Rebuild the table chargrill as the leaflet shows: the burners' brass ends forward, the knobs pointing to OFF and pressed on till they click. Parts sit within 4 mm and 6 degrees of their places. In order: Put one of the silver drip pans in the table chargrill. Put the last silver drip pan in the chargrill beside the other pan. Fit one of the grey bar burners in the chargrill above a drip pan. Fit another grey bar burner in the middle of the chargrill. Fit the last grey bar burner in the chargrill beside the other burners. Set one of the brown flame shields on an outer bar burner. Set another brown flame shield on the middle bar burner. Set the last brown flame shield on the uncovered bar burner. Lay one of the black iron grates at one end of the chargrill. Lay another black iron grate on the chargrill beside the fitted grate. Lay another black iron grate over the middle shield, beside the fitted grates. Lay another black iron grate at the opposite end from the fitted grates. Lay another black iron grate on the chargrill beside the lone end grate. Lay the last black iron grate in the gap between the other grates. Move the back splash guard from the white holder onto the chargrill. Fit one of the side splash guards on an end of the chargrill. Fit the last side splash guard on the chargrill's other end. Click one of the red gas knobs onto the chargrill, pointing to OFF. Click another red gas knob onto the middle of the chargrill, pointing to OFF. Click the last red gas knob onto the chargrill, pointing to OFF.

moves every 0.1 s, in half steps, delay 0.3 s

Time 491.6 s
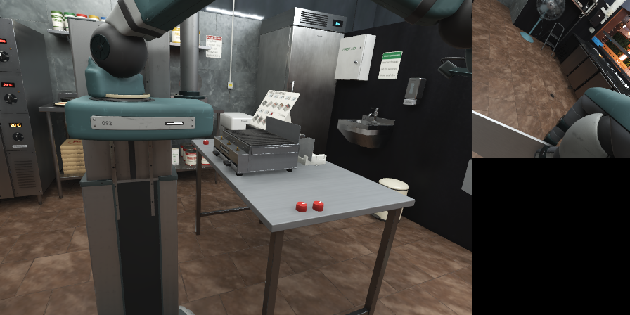C516 R616522342510599497594490468000t515539625i517551625m507545563e504441375

B566506583
B566506583
B567506584
B567506584
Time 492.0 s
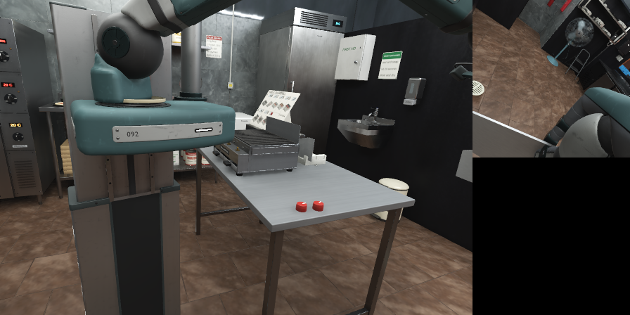C516 R640522366510599499599490493000t516539625i517551625m507545563e524441370

B567506584
B567506584
B567506584
B566506584
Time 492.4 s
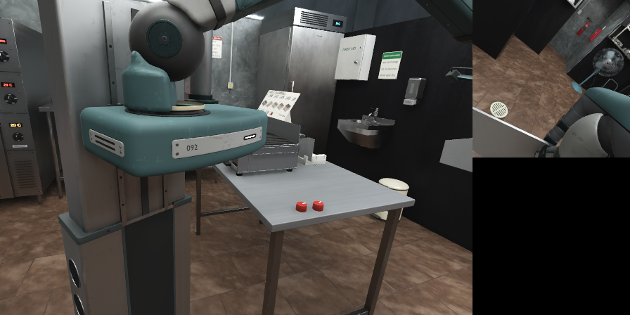C516 R659522396510599502598490519000t516539624i517551626m507545563e545441370

B564506582
B563506580
B562506577
B560505573
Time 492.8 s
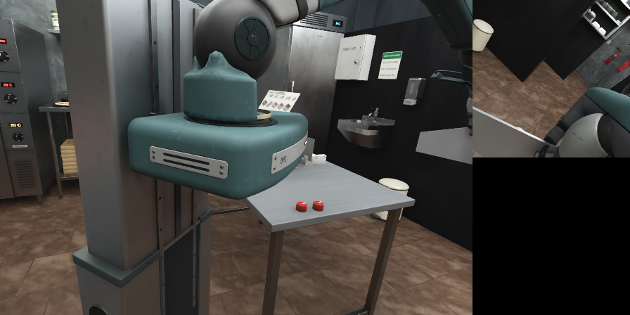C516 R669522430509600505590490543000t516539624i517551626m507545563e566441376

Rt506525489 B558505571
B556505569
B554504566
B551504560
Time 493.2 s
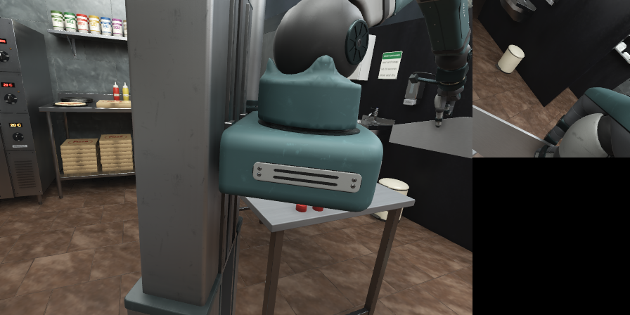C516 R670522464508600507576490564000t516539624i517551626m507545563e583441386

R500496498 B548503558
B545503553
B542503549
B539502545
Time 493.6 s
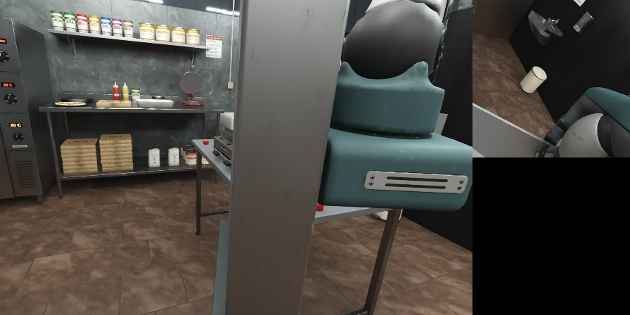C516 R664522493506600508560490579000t516540624i517551626m507545563e596441399

R500496498 B536502539
B533501536
B529501532
B525501527
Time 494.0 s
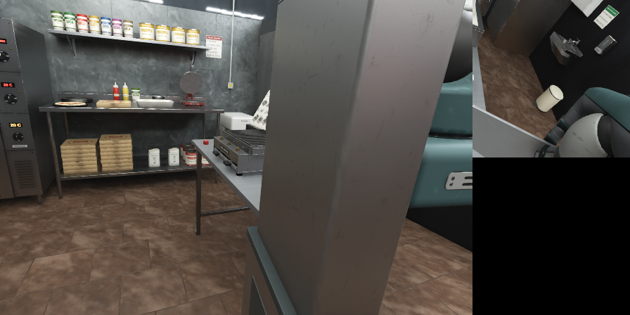C516 R655522515505600509546490588000t516540624i517551626m507545563e604441410

B522501523
B518500518
R502496496 B513500514
B509500510
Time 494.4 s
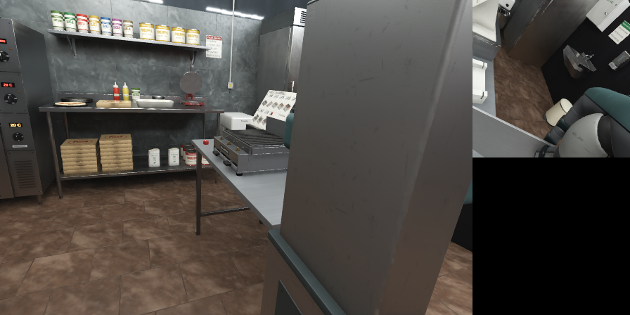C516 R647522529504600509536490593000t516540624i517551626m507545563e609441419

B506500508
hold
Rt505525489
hold
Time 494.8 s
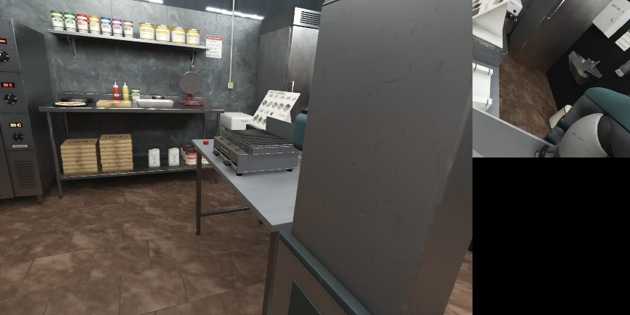C516 R645522534503600509531490594000t516540624i517551626m507545563e611441422

hold
hold
hold
hold
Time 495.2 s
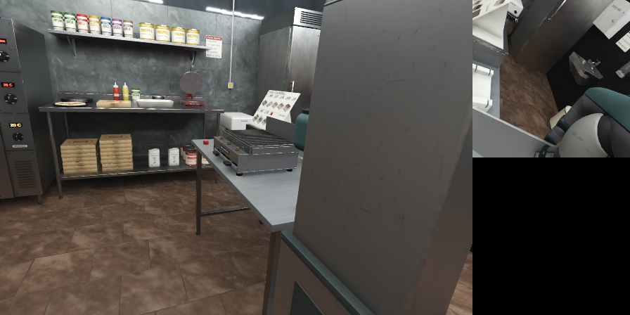C516 R644522535503599510531490595000t515540624i517551626m507545563e612441423

hold
hold
R496498500
R477500504500496500500
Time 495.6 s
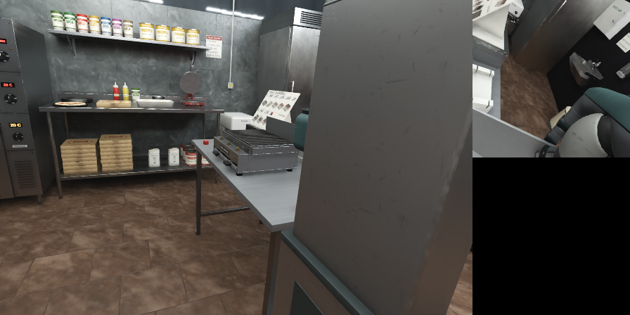C516 R644522535503599510531490595000t515540624i517551626m507545563e611441423

R457502507500494500500
R434504513500490500500
R415506519500488502500
R403508522500486502500
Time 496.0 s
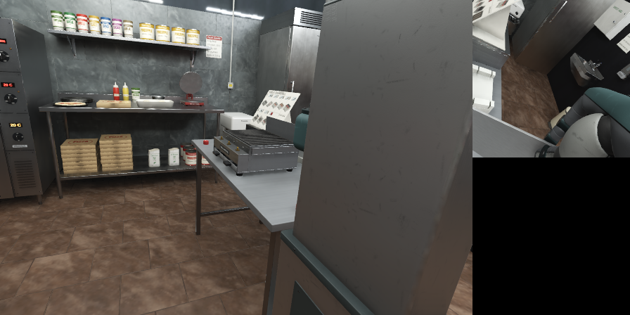C516 R642523535503600510529490595000t515540624i517551626m507545563e611441423

R399510521500486502500
R397510521500484500500
R397508521500484500500
R396508517500486502500
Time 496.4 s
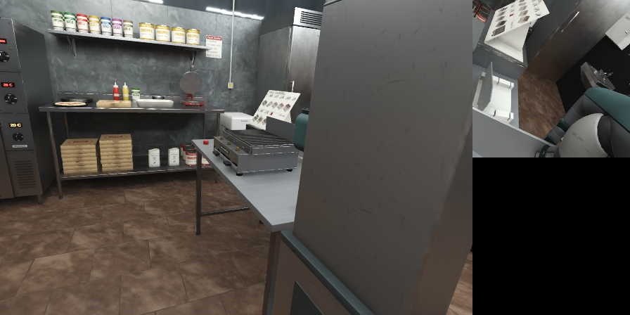C516 R625525539502600509522491597000t515540624i517551626m507545563e604442425

R394510513500486502500
R395510507500486502500
R395508501500486502500
R394510496498484502500
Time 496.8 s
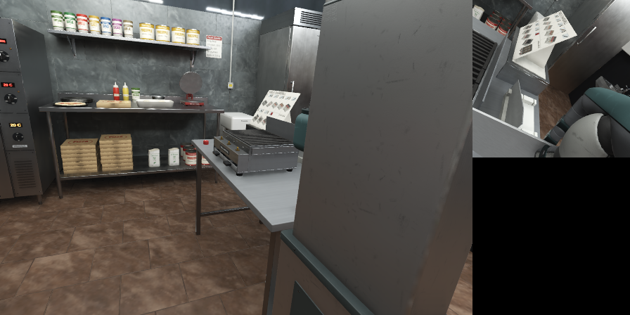C516 R603528543500600509511491599000t515540624i517551626m507545563e596444428

R394510496498484500500
R394510496500486502500
R396510497500486502500
R410516496500488500500
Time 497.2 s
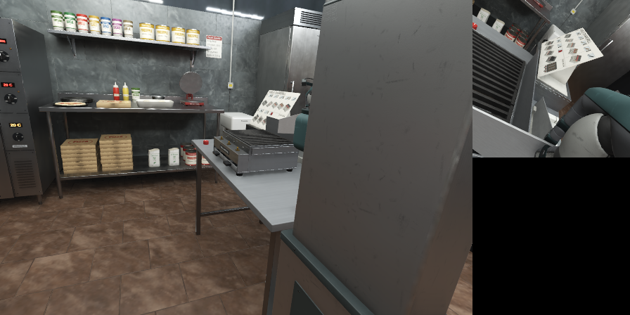C516 R581530544498600508500492600000t515540624i517551626m507545563e587446430

R426524496500490500500
R454530497500494500500
R480530498
R494518497
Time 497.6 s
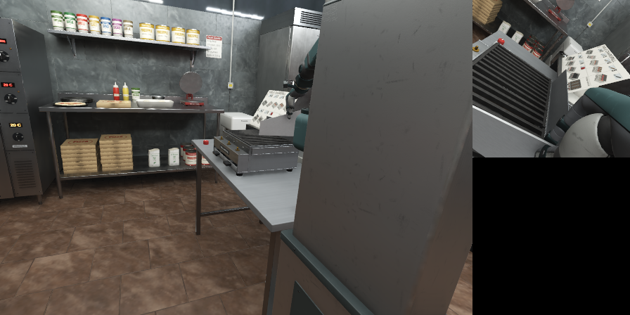C516 R560534544497600507489493599000t515540624i517551626m507545563e579450431

R498502498
hold
R500494498500500500500
R500492498
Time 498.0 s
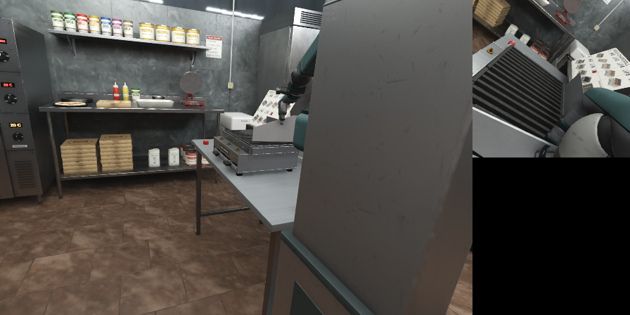C516 R554540543497600507486493599000t515540624i517551626m507545563e576454432

R498474498500496498500
R496454496503490494500
R494442495503484488500
R492448495502482486500
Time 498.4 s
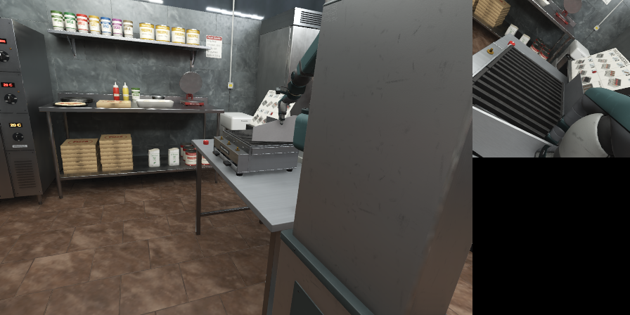C516 R554540543497600507486493599000t515540624i517551626m507545563e576453432

R494492499501486488500
R496542502501490492500
R498556502
R500540502
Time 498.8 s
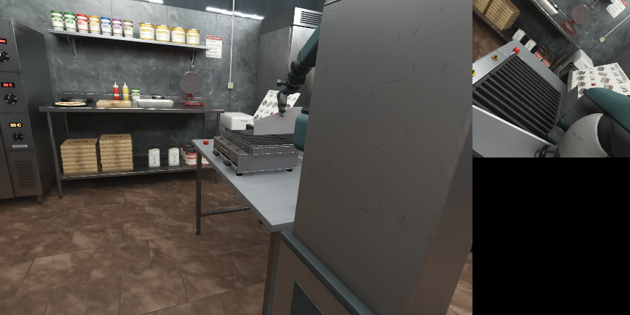C516 R553530543504600509476493597000t515540624i517551626m507545563e576449430

R500516498
hold
hold
hold
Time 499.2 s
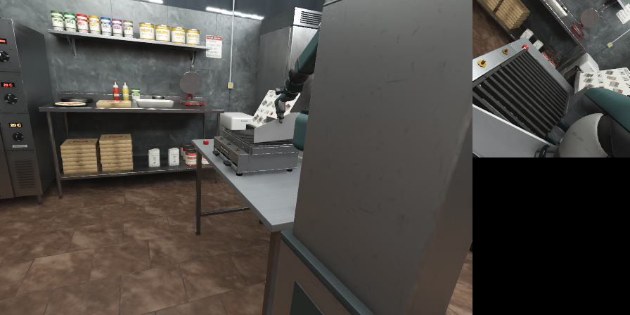C516 R552539543507599509471493596000t515540624i517551626m507545563e575454432

hold
hold
hold
hold
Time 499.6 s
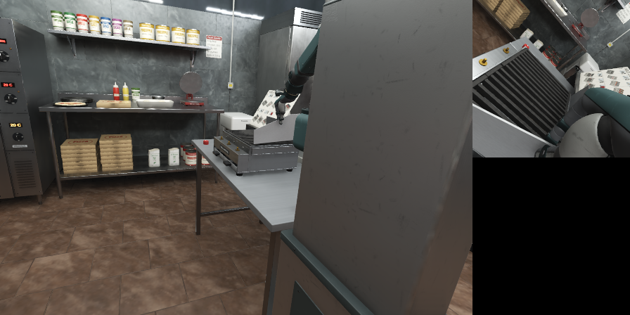C516 R552540543507599509471493596000t515540624i517551626m507545563e575454432

R505494494502504502500
R509492489502506504500
R509492489501506506500
R507494491500506504500
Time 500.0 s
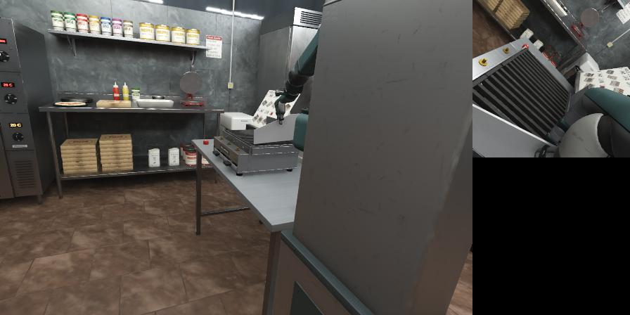C516 R552540543507599509471493596000t515540624i517551626m507545563e575454432

R505494494500504502500
hold
hold
hold
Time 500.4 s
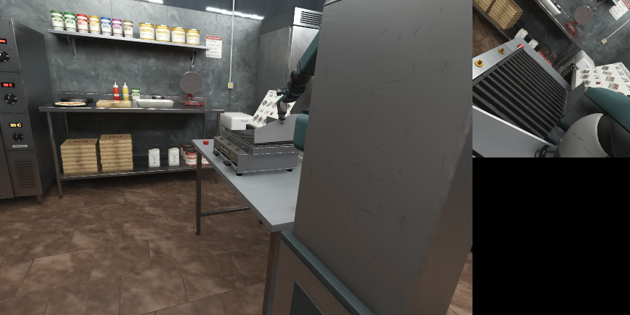C516 R554539541504599510476492597000t515540624i517551626m507545563e576451431

R500510498
R500522496
R500522498
R500514500
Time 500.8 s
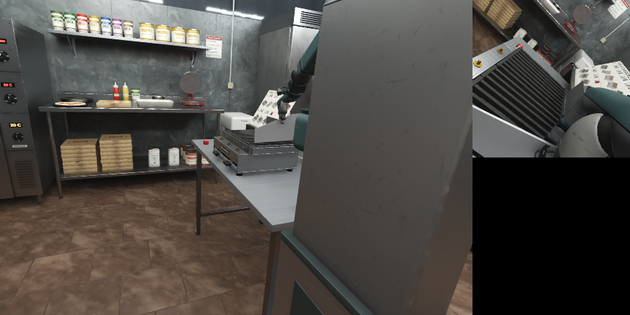C516 R554539541503599510477491597000t515540624i517551626m507545563e576450431

R497506506
R497500510500500500500
R497500510t505526488i504480491
R498506504
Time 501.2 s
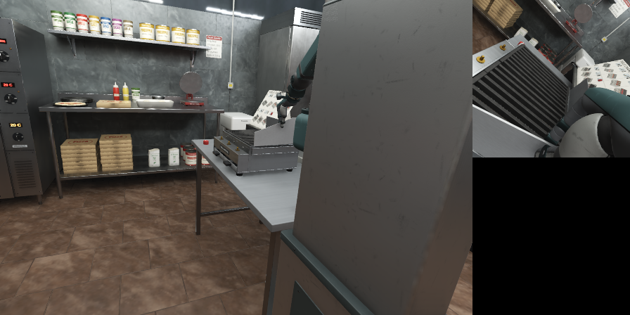C516 R554544541503599509477492597000t515540624i517551626m507545563e576453432

R498508498
R498508496
R498508496502498498500
R498510498500496496500
